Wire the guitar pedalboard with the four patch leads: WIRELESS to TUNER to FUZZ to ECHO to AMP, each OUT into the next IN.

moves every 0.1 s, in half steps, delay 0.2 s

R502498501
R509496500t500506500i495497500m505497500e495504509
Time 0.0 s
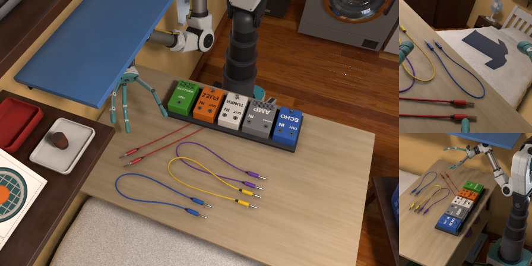C558 R445726401523536410403512480175t500404700i583548700m417548700e496741513

R522494498t500512500i490494500m510494500e490508524
R526494498t500511500i490494500m510494500e488508527
Rt500511500i491495500m509495500
Rt500511500i490495500m510495500
Rt500511500i491495500m509495500
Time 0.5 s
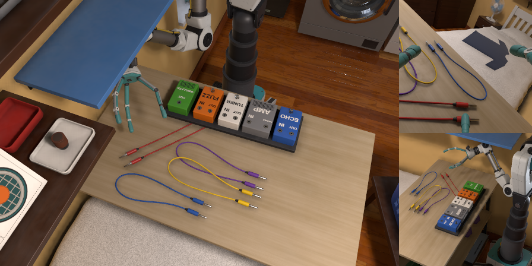C558 R447725400523536410403512480153t500417700i572541700m428541700e495742515

Rt500511500i491495500m509495500
Rt500511500i491494500m509494500
Rt500511500i491494500m509494500
Rt500511500i490494500m510494500
R504496500t500511500i490495500m510495500
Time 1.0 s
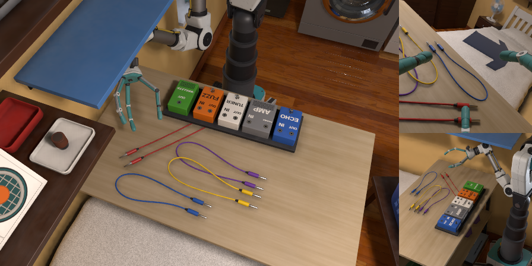C558 R448725400523536410403512480116t500436700i556532700m444532700e495742516

R506494501t500511500i490495500m510495500
Rt500512500i490494500m510494500
Rt500512500i490494500m510494500
Rt500512500i490494500m510494500
Rt500512500i489494500m511494500
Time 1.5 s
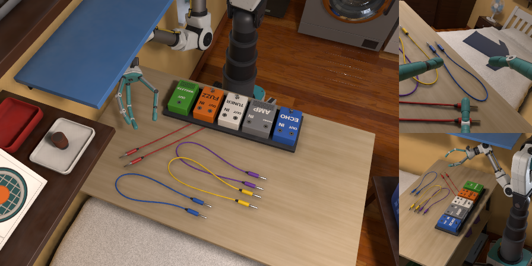C558 R448725400523536410403512480078t500456700i540523700m460523700e495742516

Rt500513500i489494500m511494500
Rt500512500i489494500m511494500
Rt500506500i495497500m505497500
Rt500503500i495497500m505497500
Rt500505498i494496498m506496498
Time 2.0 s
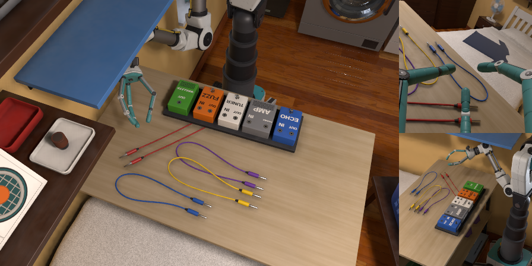C558 R448725400523536410403512480038t500477700i523513700m477513700e495742516

Rt500501500i497498500m503498500 B498505501
B496512502
B493522504
B490530505
B487538507
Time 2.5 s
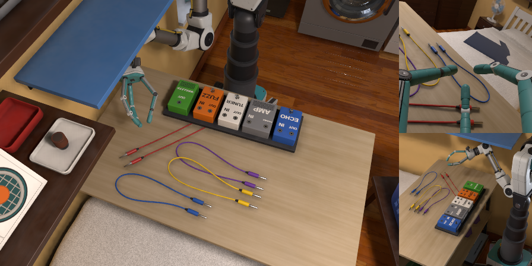C558 R451725400524536410403512479031t500478700i519511700m481511700e497742516

B485544508
R504498500 B483550509
B481555510
B479560511
B478564512
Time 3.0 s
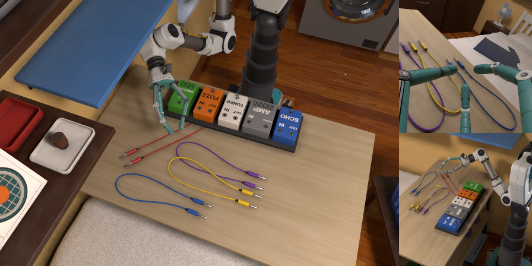C558 R479725392526536411404512476031t500478700i519511700m481511700e519742510

B477566512
B476568512
B476568512
B477567513
B477565512
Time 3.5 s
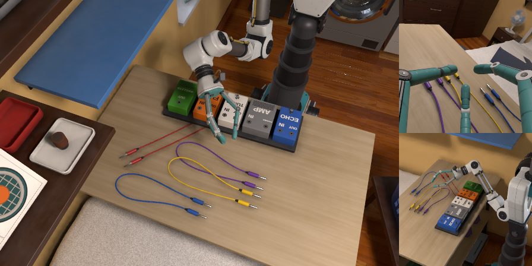C558 R521725383530536412405512472031t500478700i519511700m481511700e555742503

B478562511
B480558511
B482554510
B484548509
B486541507
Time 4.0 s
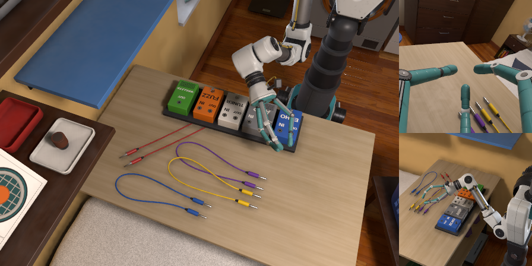C558 R561725376534536413406512468031t500478700i519511700m481511700e591742497

B488534506
B491526505
B494517504
B497509502
hold
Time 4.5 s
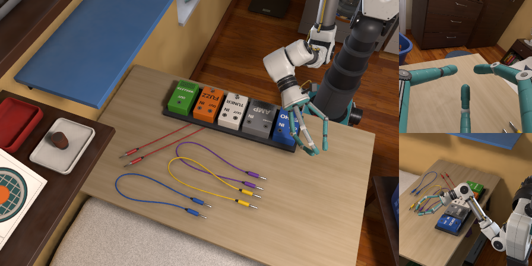C558 R585725372536536414407511466031t500478700i519511700m481511700e613742494

hold
hold
hold
hold
hold
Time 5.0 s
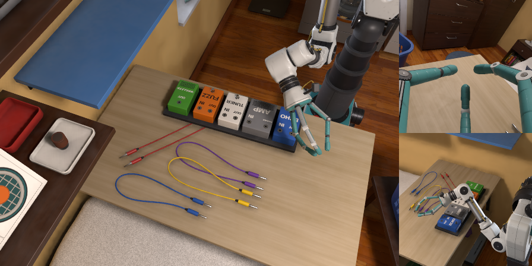C558 R585725372536536414407512466031t500478700i519511700m481511700e615742494

R490496511
R471494525501500503500
R449492541500498518500
R439490552500494534500
R436488552500488552500
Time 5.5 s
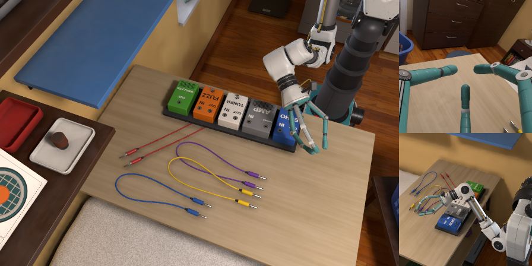C558 R583725374536537414407511466031t500478700i519511700m481511700e614742494

R440488550502484564500
R445488545503480572500
R448488543504478574500e404490533
R448488543507474573500e402484532
R448488543509472573500
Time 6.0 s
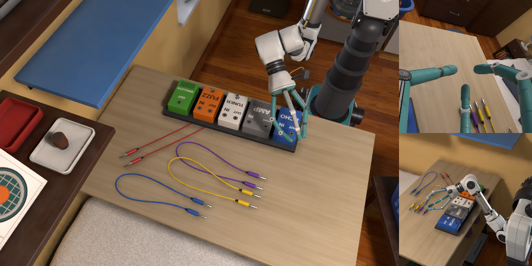C558 R569724385526550418413475457031t500478700i519511700m481511700e597743501

R445488544511470569500
R448488543514468568500
R448488543515466566500
R448490543517466566500
R446490542518464564500
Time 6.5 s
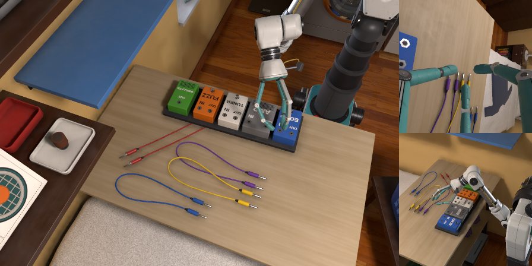C558 R557723394513566426447442439031t500478700i519511700m481511700e577738508

R446488542521462563500
R448488543522458561500e408442529
R448490543526458559500
R449490541527456557500
R447490540529456556500
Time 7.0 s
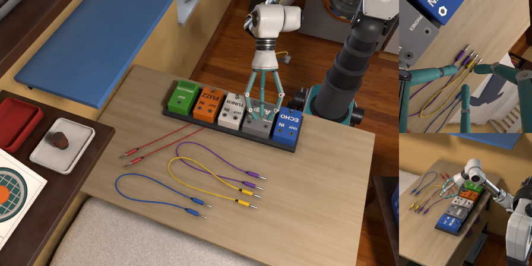C558 R544722403498578438495438422031t500478700i519511700m481511700e556728515

R447490540531454552500e409410536
R446490542533454549500e408396542
R443490545533456544500
R441490548531460539500
R444492547523472525500
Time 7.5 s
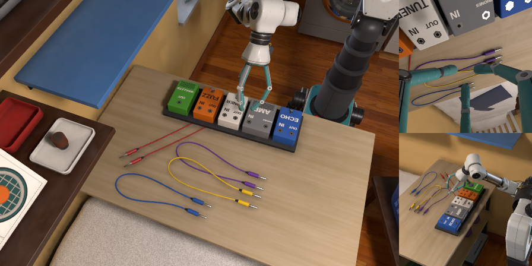C558 R532721413484587453541463417031t500478700i519511700m481511700e538712521

R450492539
R468494526504494505500
hold
hold
R502496501
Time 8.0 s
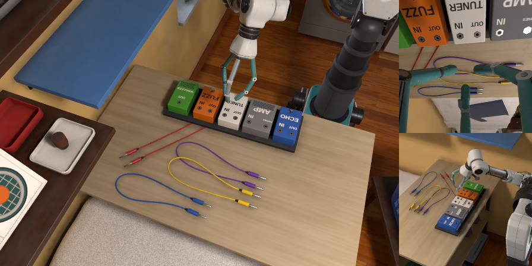C558 R521721421478589461558480421031t500478700i519511700m481511700e529699529

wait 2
R485504494
R466514487501498503500
R441522476503488511500
R423526466507474522500
R410526462512460533500
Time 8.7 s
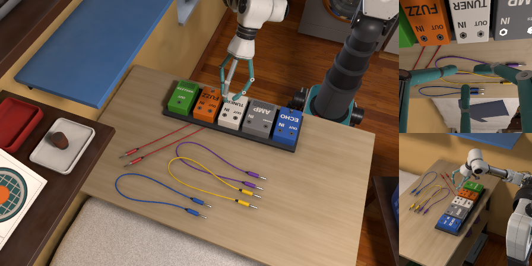C558 R518721421477589461559480421031t500478700i519511700m481511700e529699530

R406526460514452541500
R403524461517448545500
R401524460520446549500
R401522460522446548500
R402524458524446549500
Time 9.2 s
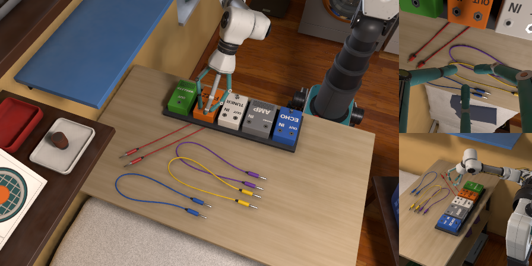C558 R499727413469587461579502439031t500478700i519511700m481511700e526694527

R404524459527448548500
R408528461529448549500
R411532462530448550500
R418536463531448548500
R424542465533450549500
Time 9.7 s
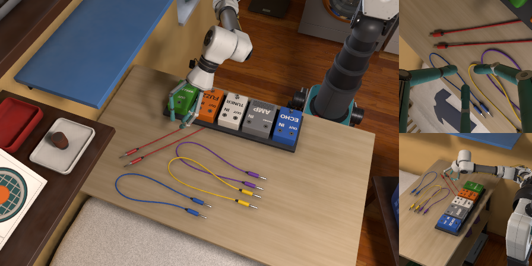C558 R477733404455581462589539477031t500478700i519511700m481511700e524690521

R431550468536452548500
R440562473537456546500
R449570476533462540500
R462568482524474528500
R477562488512486515500
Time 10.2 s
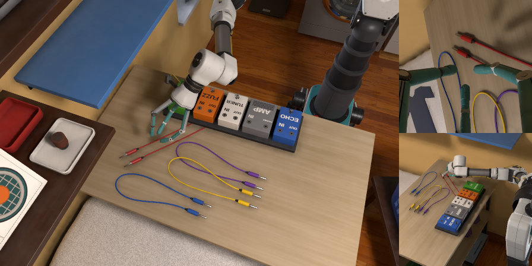C558 R460742397442573463572567520031t500478700i519511700m481511700e525691512

R489538494
R498518499
hold
hold
hold
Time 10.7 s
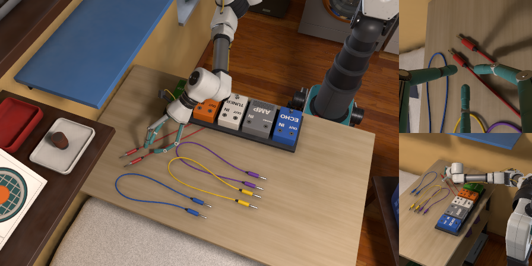C558 R454753394438570464560572535031t500478700i519511700m481511700e527695507

hold
hold
R502496501
R502494501
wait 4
Rt500497500i491495500m509495500
hold
hold
